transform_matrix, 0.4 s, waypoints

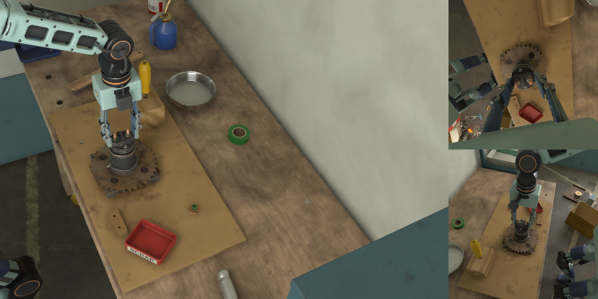R 467 59 158, -1 -1 -100, 100 2 -1, 55. Camera 225 -786 1125, 35 55 -76, 89 -46 8
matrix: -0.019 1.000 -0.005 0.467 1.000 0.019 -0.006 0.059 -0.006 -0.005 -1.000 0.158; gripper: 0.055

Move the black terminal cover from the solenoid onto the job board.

matrix: -0.018 1.000 -0.005 0.467 1.000 0.018 -0.006 0.053 -0.005 -0.005 -1.000 0.180; gripper: 0.045
